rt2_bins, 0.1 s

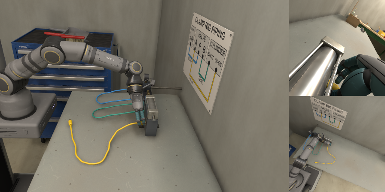R 611 -147 58, 21 -10 -97, -12 -99 8, 23, tips 12 22 105, 22 56 104, 5 57 105. Base. Camera 523 -857 571, 11 87 -48, 99 -8 9

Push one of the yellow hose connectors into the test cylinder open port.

0 126 128 127 127 128 132 181 128 128 128 128 128 128 128 128 128 128 128 128
